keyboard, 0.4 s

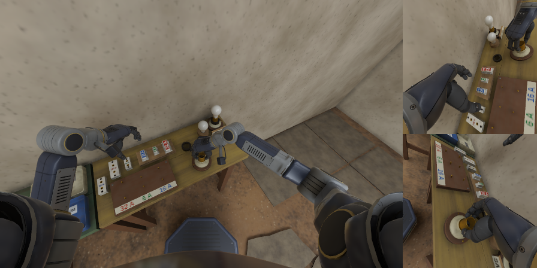R 0 669 329, 0 100 0, -98 0 18, 28, tips 16 23 125, 24 66 125, 4 67 125, -10 43 56, -22 42 51. L -269 516 294, 0 100 -1, -35 -1 -94, 75, tips 15 -2 124, 24 -92 126, 6 -92 125, -10 -40 67, -21 -39 60. Base. Head 0 55. Camera 737, 0 83 56, 100 0 0

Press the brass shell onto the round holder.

R> d13 r35 s1 e7 z23 thumb 0 -11 -1 index 0 12 0 middle 1 11 0 ring 0 -2 5 little 0 -2 5 L> d66 f51 w43 q10 x6 thumb 0 -3 1 index 0 3 0 middle 0 2 0 ring 0 0 -1 little 0 -1 -1
